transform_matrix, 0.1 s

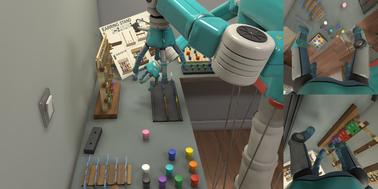R 487 -335 124, 66 -11 -74, 73 -14 67, 72, tips 0 -58 123, 1 0 118, 0 28 123, -30 0 123. L 457 120 428, 0 0 -100, 1 -100 0, 126, tips 0 73 123, 73 0 123, 0 -73 123, -73 0 123. Base. Camera 559 861 812, -5 -84 -54, -100 8 -3
right matrix: 0.180 0.726 0.664 0.487 0.984 -0.139 -0.114 -0.335 0.009 0.674 -0.739 0.124; gripper: 0.072; thumb: 0.000 -0.058 0.123; index: 0.001 0.000 0.118; middle: 0.000 0.028 0.123; ring: -0.030 0.000 0.123
left matrix: 1.000 0.014 -0.002 0.457 0.014 -1.000 0.000 0.120 -0.002 0.000 -1.000 0.428; gripper: 0.126; thumb: 0.000 0.073 0.123; index: 0.073 0.000 0.123; middle: 0.000 -0.073 0.123; ring: -0.073 0.000 0.123
base: 0.000 0.000 0.000

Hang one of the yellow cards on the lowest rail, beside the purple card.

right matrix: 0.172 0.809 0.562 0.442 0.985 -0.145 -0.093 -0.310 0.006 0.570 -0.822 0.129; thumb: 0.000 -0.057 0.123; index: 0.001 0.000 0.119; middle: 0.000 0.028 0.124
